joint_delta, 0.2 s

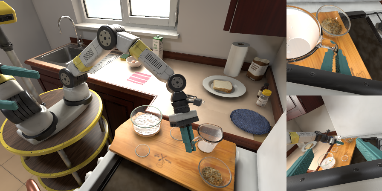R joints 20 -38 -19 137 64 59 89, 388 -211 435, 85 48 -22, 46 -88 -15, 110. L joints 1 45 2 77 40 35 118, 825 30 120, 46 -52 -72, -57 -80 20, 9. Camera 847 -365 660, -39 70 -60, 89 46 -4

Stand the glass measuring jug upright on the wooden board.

R500501500500500500500500 L508506510508508486481491
